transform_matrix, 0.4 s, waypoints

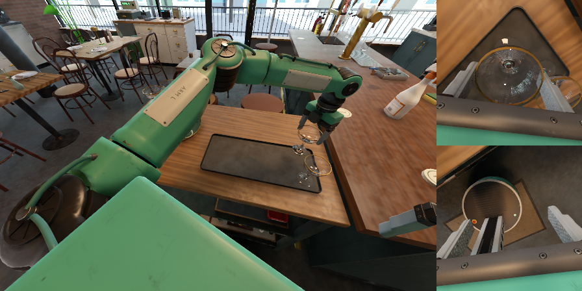R 349 -224 281, 0 -1 -100, 0 -100 1, 110. L 705 -34 155, 0 -1 -100, -56 -83 0, 88. Base. Camera 144 47 563, 56 36 -74, 53 -85 -1
right matrix: 1.000 -0.001 0.003 0.349 -0.001 -1.000 -0.005 -0.224 0.003 0.005 -1.000 0.281; gripper: 0.110
left matrix: 0.830 -0.558 0.001 0.705 -0.558 -0.830 -0.005 -0.034 0.004 0.004 -1.000 0.155; gripper: 0.088
base: 0.000 0.000 0.000

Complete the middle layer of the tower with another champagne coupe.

right matrix: 1.000 -0.001 0.003 0.350 -0.001 -1.000 -0.005 -0.223 0.003 0.005 -1.000 0.281
left matrix: 0.673 -0.739 -0.002 0.671 -0.739 -0.673 -0.008 0.109 0.004 0.007 -1.000 0.203; gripper: 0.084
